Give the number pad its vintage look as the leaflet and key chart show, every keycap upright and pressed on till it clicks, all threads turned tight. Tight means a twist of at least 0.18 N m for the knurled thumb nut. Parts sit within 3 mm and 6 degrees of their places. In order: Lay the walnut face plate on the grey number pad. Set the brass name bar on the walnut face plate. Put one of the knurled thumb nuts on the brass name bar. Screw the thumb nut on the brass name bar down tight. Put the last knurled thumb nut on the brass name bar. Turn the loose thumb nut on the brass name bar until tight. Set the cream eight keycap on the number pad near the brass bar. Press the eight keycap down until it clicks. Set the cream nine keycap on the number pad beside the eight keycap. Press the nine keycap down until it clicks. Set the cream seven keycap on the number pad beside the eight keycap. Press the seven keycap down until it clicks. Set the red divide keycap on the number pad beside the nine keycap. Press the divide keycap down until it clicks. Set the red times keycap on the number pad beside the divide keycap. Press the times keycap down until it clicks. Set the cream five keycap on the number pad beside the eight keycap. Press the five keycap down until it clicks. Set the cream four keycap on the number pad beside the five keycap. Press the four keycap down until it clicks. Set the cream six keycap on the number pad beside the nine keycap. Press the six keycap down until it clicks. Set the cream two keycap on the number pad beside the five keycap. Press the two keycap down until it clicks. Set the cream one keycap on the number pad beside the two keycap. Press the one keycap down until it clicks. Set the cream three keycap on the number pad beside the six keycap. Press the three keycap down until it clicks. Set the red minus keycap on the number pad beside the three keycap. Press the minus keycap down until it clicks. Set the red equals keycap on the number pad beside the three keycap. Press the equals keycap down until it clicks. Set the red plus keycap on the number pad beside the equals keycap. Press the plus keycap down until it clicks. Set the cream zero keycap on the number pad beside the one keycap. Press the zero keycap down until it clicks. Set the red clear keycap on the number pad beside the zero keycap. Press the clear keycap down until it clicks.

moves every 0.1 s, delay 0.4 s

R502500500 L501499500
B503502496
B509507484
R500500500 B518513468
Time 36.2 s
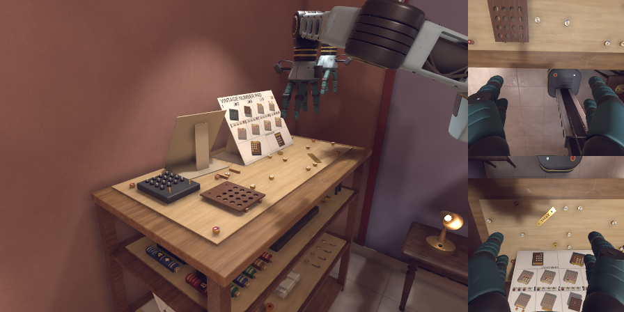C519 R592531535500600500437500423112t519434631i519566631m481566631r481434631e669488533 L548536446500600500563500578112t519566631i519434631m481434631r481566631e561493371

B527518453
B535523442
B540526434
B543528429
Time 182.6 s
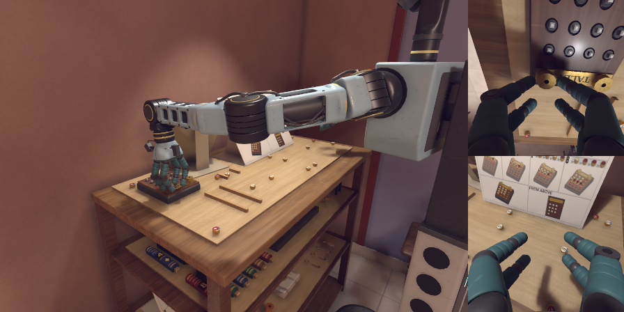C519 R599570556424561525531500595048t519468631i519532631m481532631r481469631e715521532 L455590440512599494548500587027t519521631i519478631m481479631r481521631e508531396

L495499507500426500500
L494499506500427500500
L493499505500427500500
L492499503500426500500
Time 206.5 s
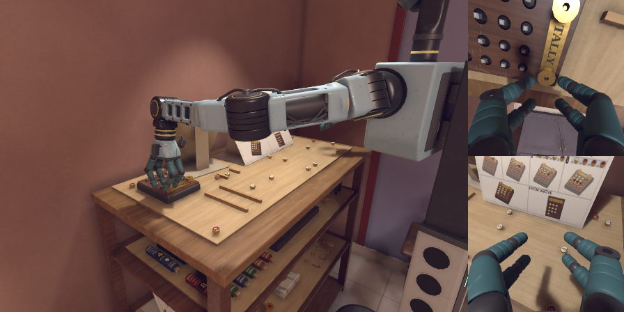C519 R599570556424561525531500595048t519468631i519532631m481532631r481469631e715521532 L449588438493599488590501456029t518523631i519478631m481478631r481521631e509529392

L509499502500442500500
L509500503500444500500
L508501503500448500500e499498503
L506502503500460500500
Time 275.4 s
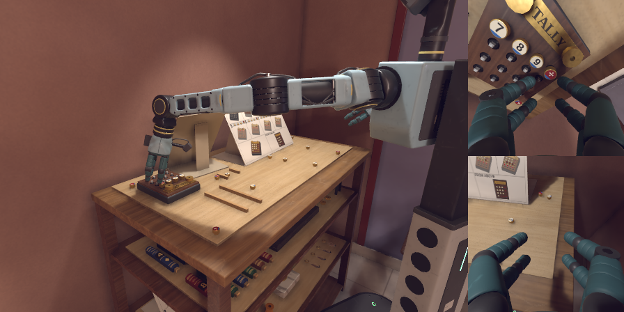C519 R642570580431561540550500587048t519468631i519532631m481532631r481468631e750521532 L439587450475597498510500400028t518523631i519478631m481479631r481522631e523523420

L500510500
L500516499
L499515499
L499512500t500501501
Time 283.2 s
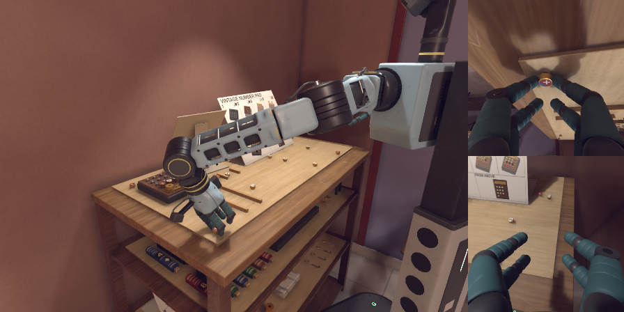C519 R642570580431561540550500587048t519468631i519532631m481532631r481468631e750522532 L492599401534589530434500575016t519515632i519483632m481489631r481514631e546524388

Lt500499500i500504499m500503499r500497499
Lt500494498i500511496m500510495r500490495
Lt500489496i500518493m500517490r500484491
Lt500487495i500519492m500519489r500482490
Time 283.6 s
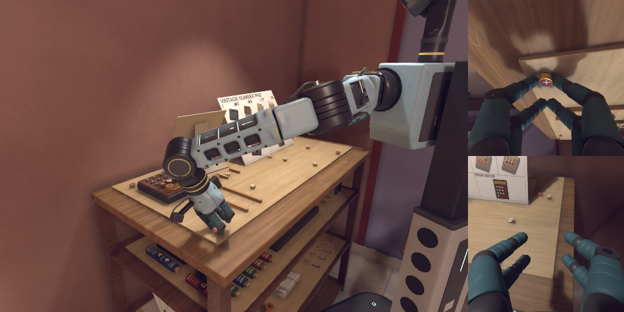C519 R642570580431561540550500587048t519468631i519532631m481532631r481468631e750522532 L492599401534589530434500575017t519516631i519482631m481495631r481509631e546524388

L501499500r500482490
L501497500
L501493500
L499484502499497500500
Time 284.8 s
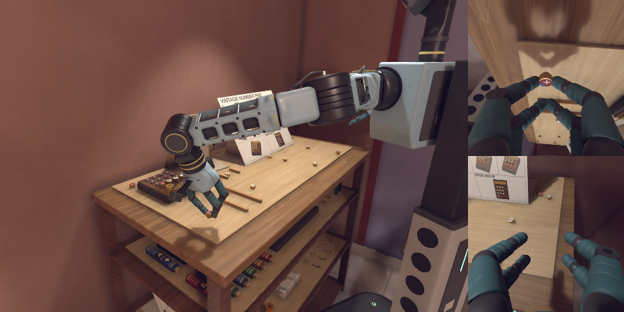C519 R642570580431561540550500587048t519468631i519532631m481532631r481468631e750521532 L486588406525593527417507555013t519514630i519485630m481496631r481507631e547520387

L455496544494439510500
L454497545497438512500
L453497546501438513500
L452498546504439515500e476507529
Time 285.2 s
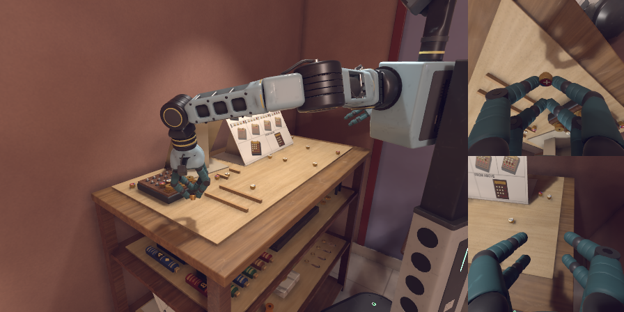C519 R642570580431561540550500587048t519468631i519532631m481532631r481468631e750521532 L472584419504598518401506491013t519514630i519485630m481496631r481507631e543515390

L452498546507440516500e476512532
L454500544510443517500
L457502541511448517500
L466507532511459515500
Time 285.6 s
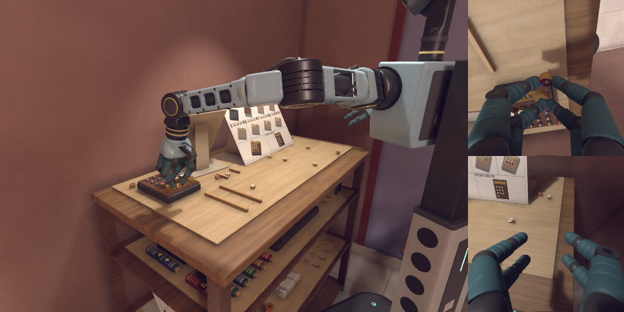C519 R642570580431561540550500587048t519468631i519532631m481532631r481468631e750521532 L456583434482598509429494430013t519514630i519485630m481496631r481507631e536514398

L476510523508471512500
L487508512505483507500
hold
hold
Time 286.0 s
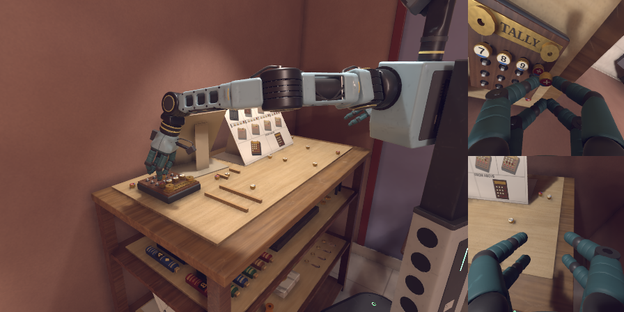C519 R642570580431561540550500587048t519468631i519532631m481532631r481468631e750521532 L440583448462593501485495401013t519514630i519485630m481496631r481507631e528518409

hold
L502500499500500501500
hold
L501499500
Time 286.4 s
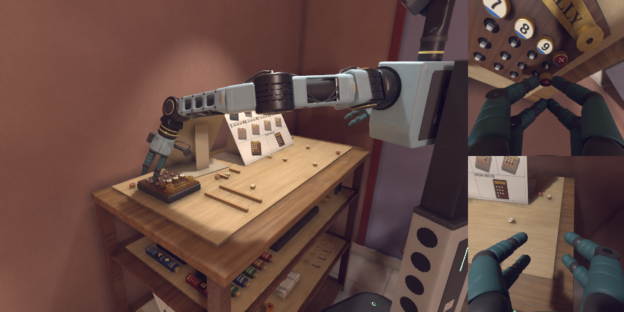C519 R642570580431561540550500587048t519468631i519532631m481532631r481468631e750521532 L435586453455589498505500400013t519514630i519485630m481496631r481507631e525521415

hold
L501500499
L501503499500498500500
L501506499
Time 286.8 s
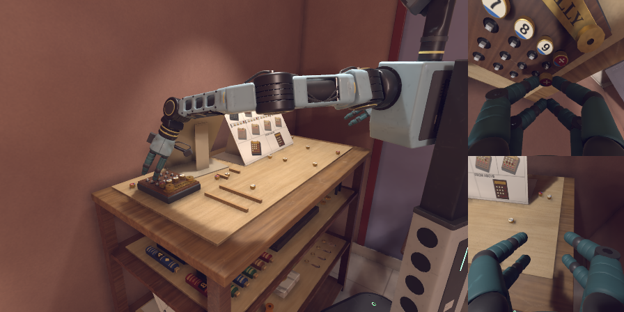C519 R642570580431561540550500587048t519468631i519532631m481532631r481468631e750521532 L435586453455589498505501400013t519514630i519485630m481496631r481507631e525521415

L501508499
L501509499
L501509499
L501507499
hold
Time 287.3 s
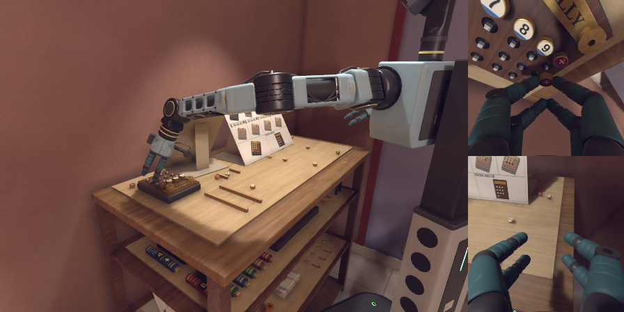C519 R642570580431561540550500587048t519468631i519532631m481532631r481468631e750521532 L435587453455589497507500400013t519514630i519485630m481496631r481507631e524521416

hold
hold
hold
L501499499t500494498i500509497m500510496r500491496
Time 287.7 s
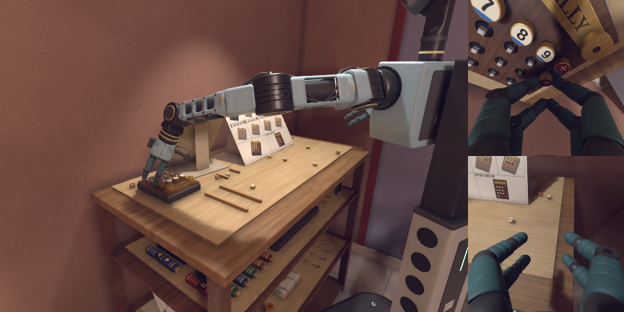C519 R642570580431561540550500587048t519468631i519532631m481532631r481468631e750521532 L435590452455589497507501400013t519514630i519485630m481496631r481507631e524522416

L501498500t500501500i500501500m500499500r500499500
Lt500502500i500498500m500498500r500502500
L501497500t500504500i500496500m500496500r500504500
L501496499t500508500i500491500m500487500r500513500
L501493499t500509500i500491500m500485500r500513500
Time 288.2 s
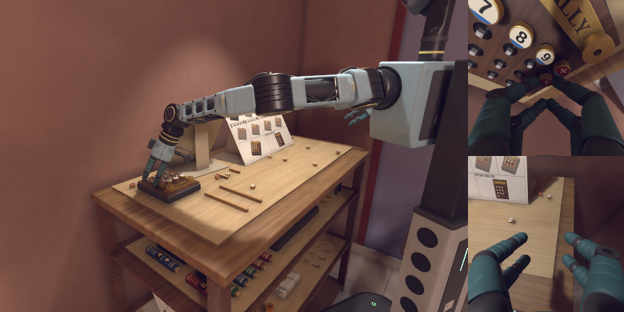C519 R642570580431561540550500587048t519468631i519532631m481532631r481468631e750521532 L435590452455589497507501400013t519514630i519485631m481496631r481507631e524522417

L501489500t500504500i500496500
L502486503i500501500
L502487509t500498501
L502491515
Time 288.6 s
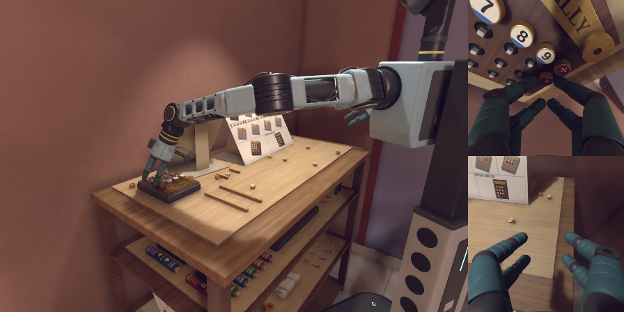C519 R642570580431561540550500587048t519468631i519532631m481532631r481468631e750521532 L435590453455589497507500400022t519519630i519481631m481491631r481511631e524522416

L502496516
L502499514
L502501508
L501504503
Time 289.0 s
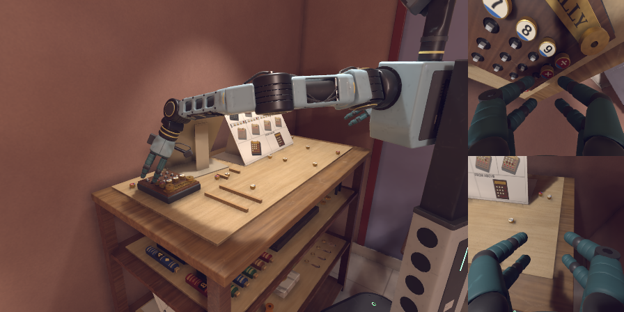C519 R642570580431561540550500587048t519468631i519532631m481532631r481468631e750521532 L435587453455589497507501400030t519523631i519477631m481479631r481521631e524521416

L499511500
L498519499
L498518500
L498515501
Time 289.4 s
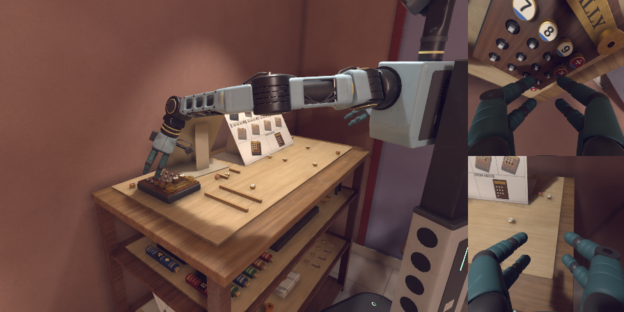C519 R642570580431561540550500587048t519468631i519532631m481532631r481468631e750521532 L435586458455589497507500400028t519522632i519478631m481478631r481522631e523522418

L498499501t501502501
L500484501t501503501
L500481501t502503501
L502483499t501501500
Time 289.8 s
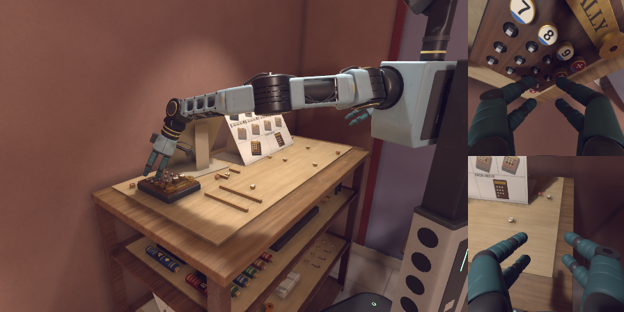C519 R643570580431560540550500587048t519468631i519532631m481532631r481468631e750521532 L436588458454589497507500400026t517520630i519478631m481478631r481522631e523523420

Lt501500500
Lt500499500
hold
hold
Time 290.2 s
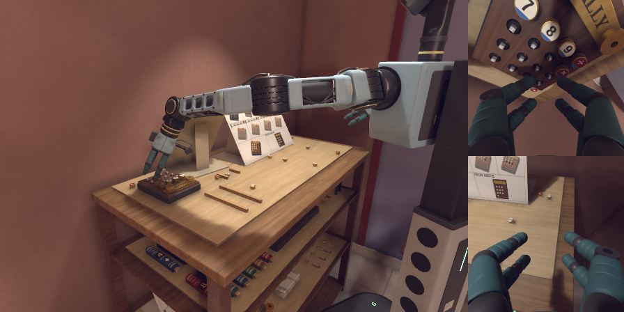C519 R641570580431561540550500587048t519468631i519532631m481532631r481468631e750521532 L435585459455589497507500400028t518523631i519478631m481478631r481522631e523522419

L513496504498507501500t500506500i500493500m500493500r500507500
L528491509496514502500
L549489516494525503500i500494500
L564491523491533504500e520486462
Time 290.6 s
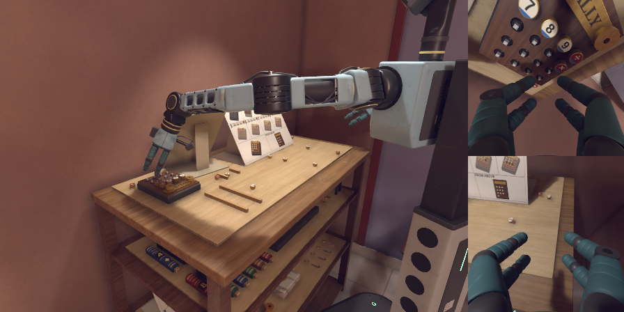C519 R642570580431561540550500587048t519468631i519532631m481532631r481468631e750521532 L436583458455589497507500400028t519523631i519478631m481478631r481522631e523522418

L575495529489539505500
L580499534488541506500
L582502538488541507500
L581504540488539507500
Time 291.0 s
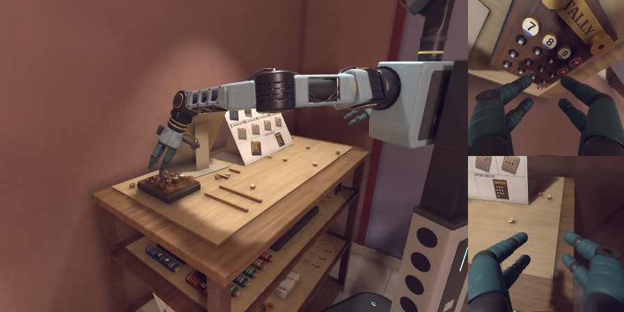C519 R642570580431561540550500587048t519468631i519532631m481532631r481468631e750521532 L442581461453588500494497400039t519528631i519472631m481473631r481527631e526519412

L579505544489536506500
L577505547489533504500
L574507551490530502500
L571507555491526501500
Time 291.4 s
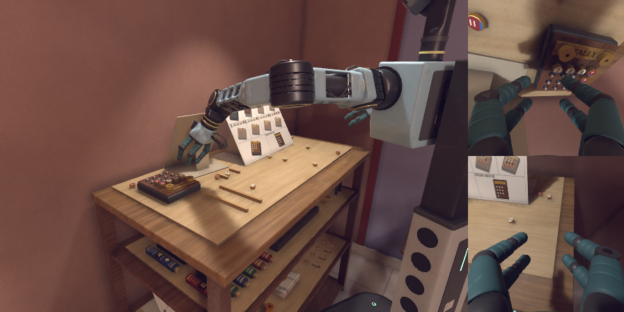C519 R642570580431561540550500587048t519468631i519532631m481532631r481468631e750521532 L466580472448585510453482413041t519528631i519472631m481471631r481528631e532515402

L569508557492523499500
L567507559494520497500
L566506559495517495500
L565505560495515494500
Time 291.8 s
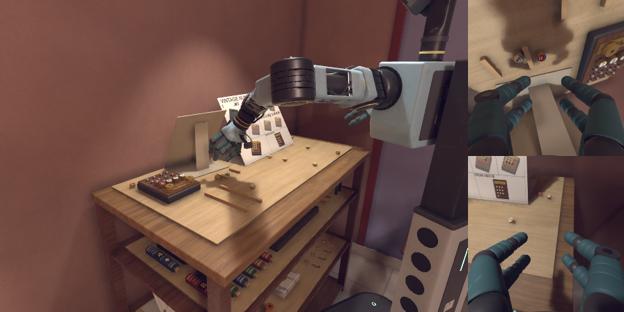C519 R642570580431561540550500587048t519468631i519532631m481532631r481468631e750521532 L492582487449584519427469440041t519528631i519472631m481471631r481529631e531514404

L565504560495514493500e487529572
L566504560496513492500e494526575
L565503560497513491500e501521575
L566503559497512491500e508519575
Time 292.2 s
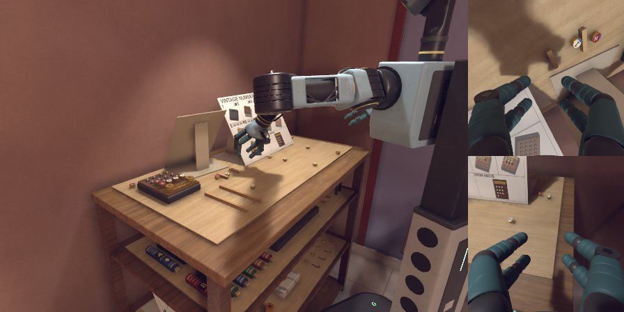C519 R642570580431561540550500587048t519468631i519532631m481532631r481468631e750521532 L514585506456586524414466461041t519528631i519472631m481471631r481529631e523523419

L565503559498512491500
L566503559498512491500
L566503559498512490500
L565502559499512490500
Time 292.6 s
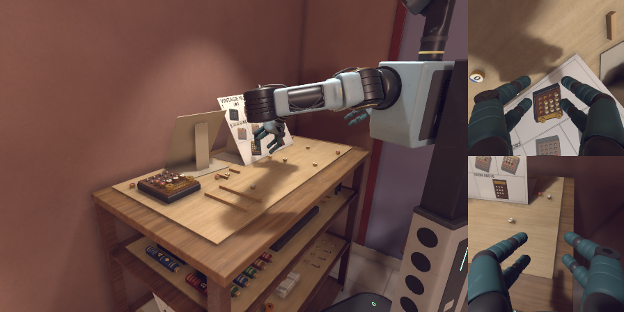C519 R642570580431561540550500587048t519468631i519532631m481532631r481468631e750521532 L535587526467591525407472477041t519528631i519471631m481471631r481529631e520532443

L565502559499511490500
L564503558500511490500
L562504556500510490500
L558504552501509490500
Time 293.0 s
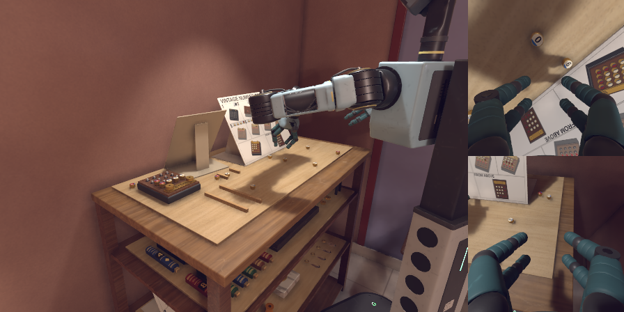C519 R642570580431561540550500587048t519468631i519532631m481532631r481468631e750521532 L556588545479595525402481490041t519528631i519471631m481471631r481529631e526537467

L547504542501507492500
L534504530501506494500
L519503517
hold
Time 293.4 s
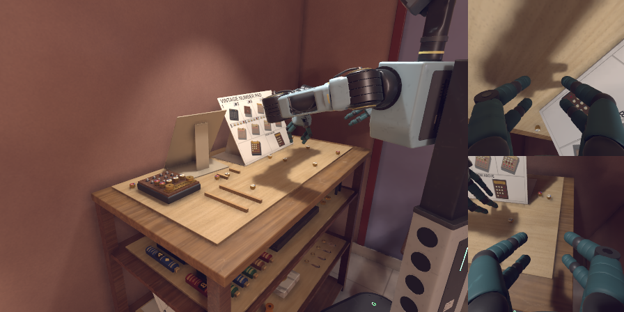C519 R642570580431561540550500587048t519468631i519532631m481532631r481468631e750521532 L578589565493597524400492503041t519528631i519471631m481471631r481529631e540540487

hold
hold
L499500499
hold
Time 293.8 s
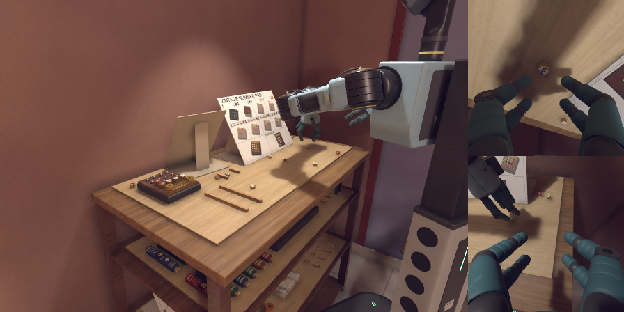C519 R642570580431561540550500587048t519468631i519532631m481532631r481468631e750521532 L592590577502597524401500510041t519528631i519471631m481471631r481529631e552541497

L499505498501501500500t500495500i500505500m500505500r500495500
L499514497501503500500
L499521497t500495500i500505500m500505500r500495500
L499523497t500495500i500505500m500505500r500495500
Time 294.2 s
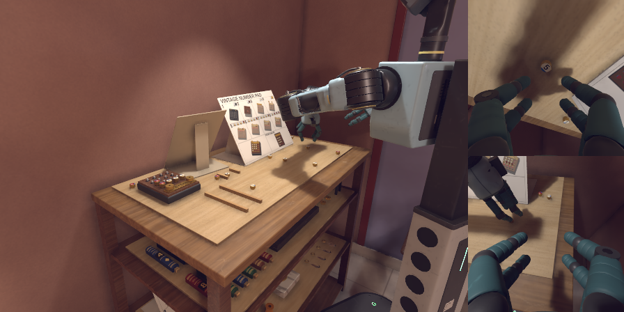C519 R642570580431561540550500587048t519468631i519532631m481532631r481468631e750521532 L592591577503597524401500511041t519528631i519471631m481471631r481529631e553541497

L500519498500501500500t500495500i500505500m500505500r500495500
L500512498t500495500i500505500m500505500r500495500
Lt500495500i500505500m500505500r500495500
Lt500495500i500505500m500505500r500495500
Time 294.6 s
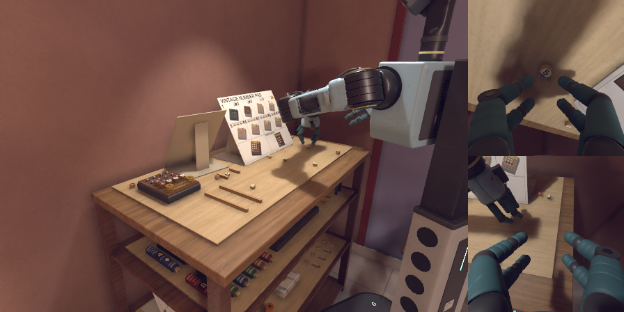C519 R642570580431561540550500587048t519468631i519532631m481532631r481468631e750521532 L592595577503597525401500513031t519523631i519476631m481476631r481524631e553542497

Lt500495500i500505500m500505500r500495500
Lt500495500i500505500m500505500r500495500
Lt500500499i500500499m500505500r500495500
Lt500501500m500505500r500495500
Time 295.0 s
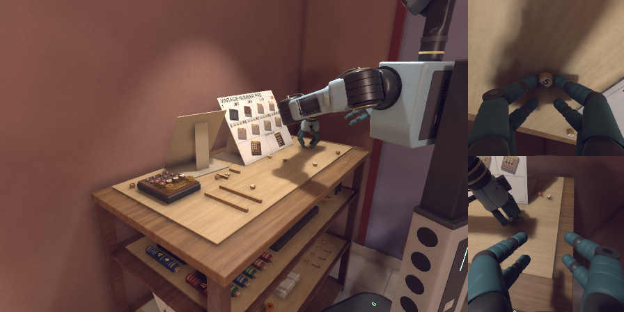C519 R642570580431561540550500587048t519468631i519532631m481532631r481468631e750521532 L592599577503597525401500514019t519517631i519482631m481482631r481518631e553544496

Li500500499m500505500r500495500
Lm500505500r500495500
Li500499500m500505500r500495500
Lm500505500r500495500
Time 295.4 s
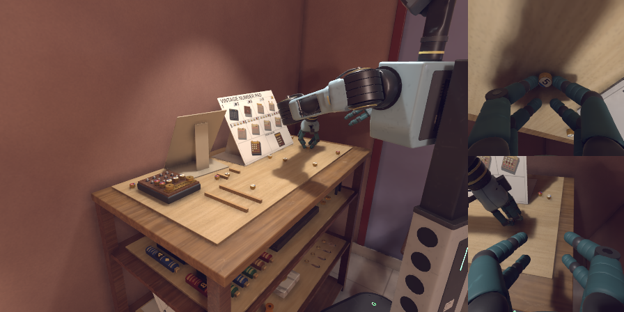C519 R642570580431561540550500587048t519468631i519532631m481532631r481468631e750521532 L592599577503597525401500514017t519515631i519483631m481487631r481513631e553544496

Lt500496498i500504499m500504498r500497498
Lt500491497i500512497m500511495r500490495
Lt500486495i500519493m500517491r500483491
Lt500487495i500520492m500518490r500482490
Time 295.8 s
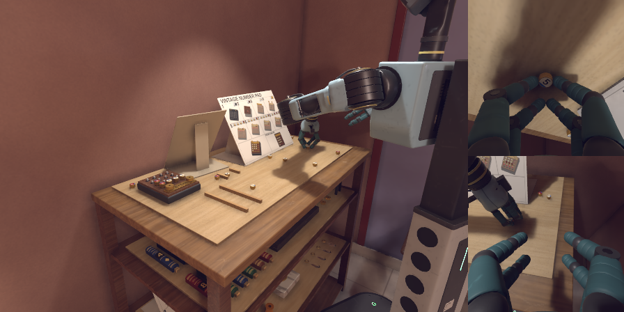C519 R642570580431561540550500587048t519468631i519532631m481532631r481468631e750521532 L592599577503597525401500514018t519516632i519482631m481492631r481508631e553544496

hold
hold
hold
L499499498
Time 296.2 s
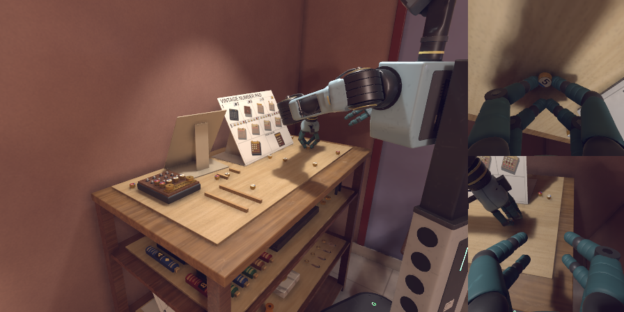C519 R642570580431561540550500587048t519468631i519532631m481532631r481468631e750521532 L592600577503597525401500514013t519513630i519484631m481495631r481506630e553544496

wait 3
L499497498
L498493498
L495485493
L491477486
L481472471499501500500
L471470458498501500500
L463472446497500500500e456489462
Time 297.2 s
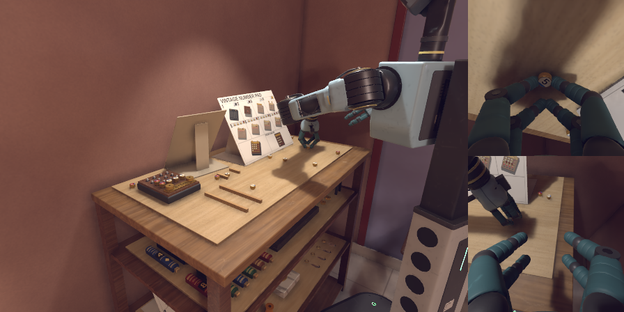C519 R642570580431561540550500587048t519468631i519532631m481532631r481468631e750521532 L592599577503597525401500514013t519513630i519484631m481495630r481505630e553544496

L460476440496500500500e456489455
L459478438496500500500e459488451
L459480438496500500500
L458480437496500500500
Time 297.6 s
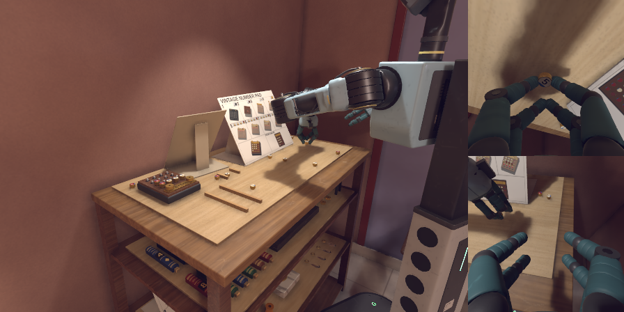C519 R642570580431561540550500587048t519468631i519532631m481532631r481468631e750521532 L587591570503597524401500514013t519513630i519484631m481495630r481505630e545542491

L458481437496500501500
L459481438495500501500
L461482441
L467484450496500500500
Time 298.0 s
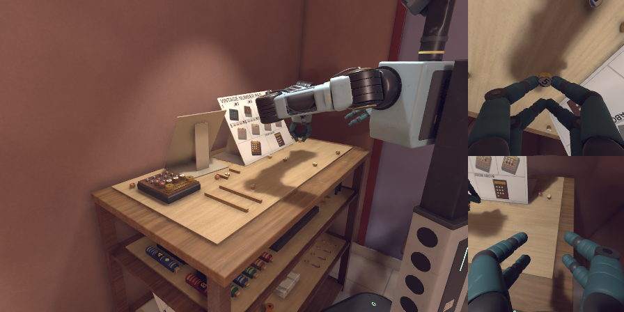C519 R642570580431561540550500587048t519468631i519532631m481532631r481468631e750521532 L574583550503598522401500514013t519513630i519484631m481495630r481505630e530538475

L475488461
L485492476
hold
hold
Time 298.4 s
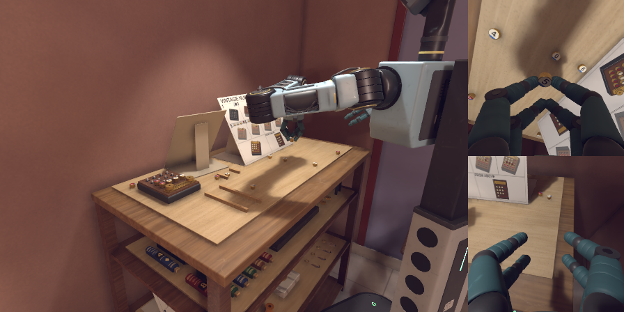C519 R642570580431561540550500587048t519468631i519532631m481532631r481468631e750521532 L560577531503598518401500514013t519513630i519484631m481495630r481505630e522534455

L499500498499500500500
hold
hold
B498503495
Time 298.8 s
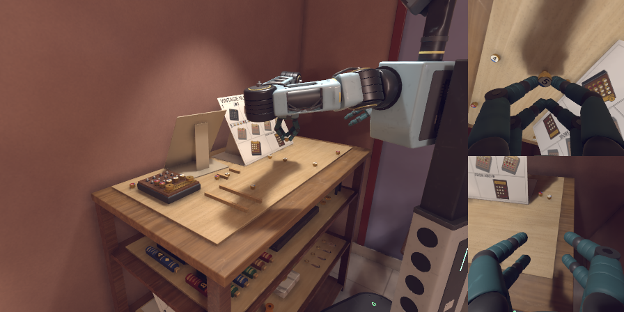C519 R642570580431561540550500587048t519468631i519532631m481532631r481468631e750521532 L554574521503599516401500514013t519513630i519484631m481495630r481505630e520530444

B492513481
B485526463
B480537449
L497499494 B478540444
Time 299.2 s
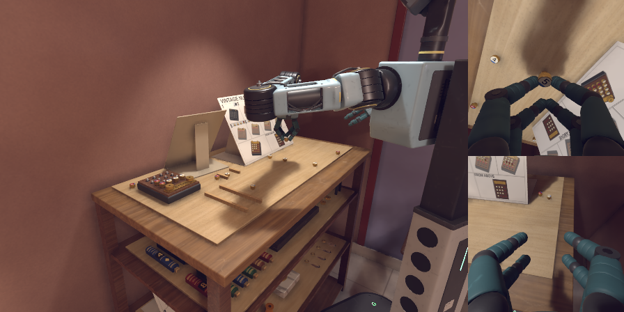C519 R642570580431561540550500587048t519468631i519532631m481532631r481468631e750521532 L554574521503599515401501514013t519513630i519484631m481495630r481505630e520530444

Lt500489496i500520491 B480537448
B485527462
B493513481
hold
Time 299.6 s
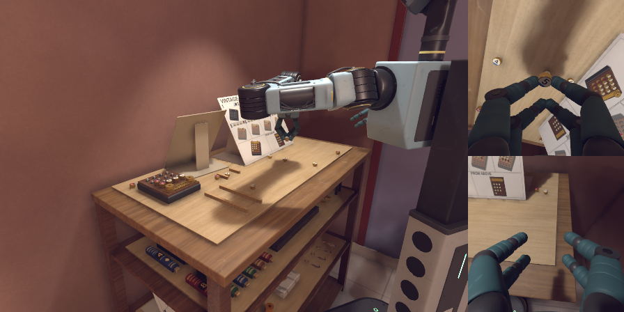C519 R649570572435561546558500582048t519468631i519532631m481532631r481468631e751521513 L555574521504599515403500523013t519513630i519484631m481495630r481505630e513530446

hold
hold
hold
hold
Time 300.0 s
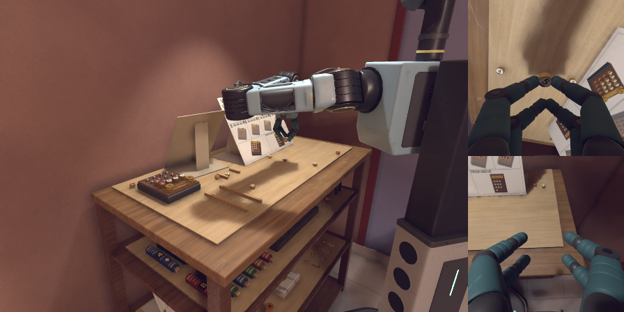C519 R652569559441561554567499574048t519468631i519532631m481532631r481468631e749521491 L554574519506599515406501534013t519513631i519484630m481495630r481505630e506530452

hold
hold
hold
hold
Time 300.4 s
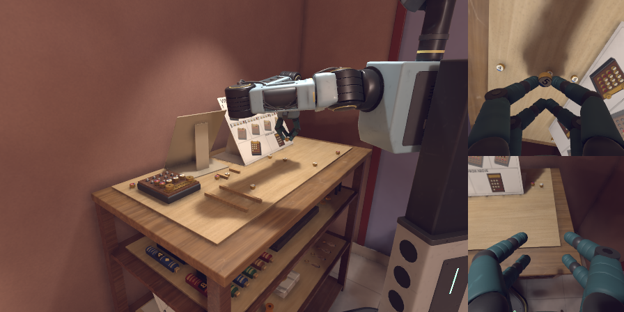C519 R654570561441561553567500575048t519468631i519532631m481532631r481468631e750521491 L556574521506599514406500534013t519513631i519484630m481495630r481505630e506530452

hold
hold
hold
L488500492500492500500
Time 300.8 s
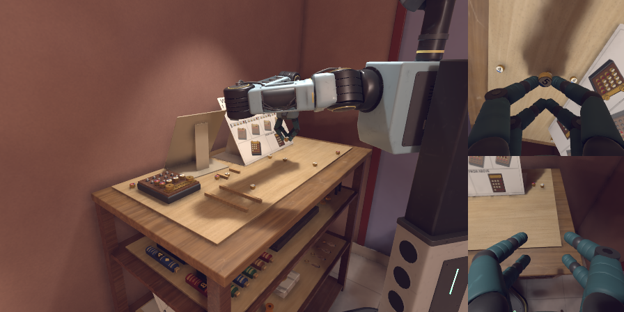C519 R654570560441561553567500575048t519468631i519532631m481532631r481468631e750521491 L555574521506599514406501534013t519513631i519484630m481495630r481505630e506530452

L474500484499483500500
L455501473499471500500
L440501464499462500500
L430502458499456500500
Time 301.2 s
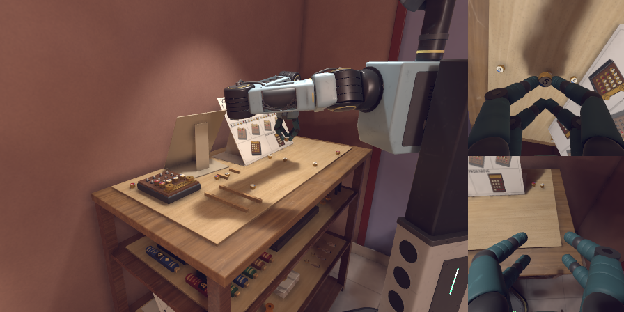C519 R654570560441561553567500575048t519468631i519532631m481532631r481468631e750521491 L555574521506599514406501534013t519513631i519484630m481495630r481505630e506530452

L426503455499453501500
L425504454499452501500
L424505454500453501500
L424505454501454501500e518475448
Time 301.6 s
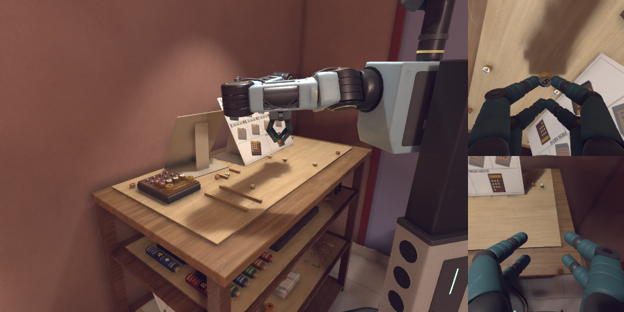C519 R654570560441561553567500575048t519468631i519532631m481532631r481468631e750521491 L543575514502599515400501508013t519513631i519484630m481495630r481505630e504526439

L424506453502455502500e519480456
L425507452502456502500e518485464
L425509452503457503500
L425510453503459503500
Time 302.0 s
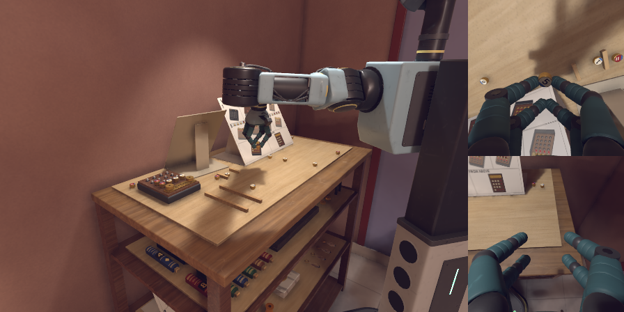C519 R654570560441561553567500575048t519468631i519532631m481532631r481468631e750521491 L518576500495599513410501456013t519513631i519484630m481495630r481505630e506516418

L425511453503461503500
L424511455502463504500
L424512457501465504500e498504502
L424512463500469504500
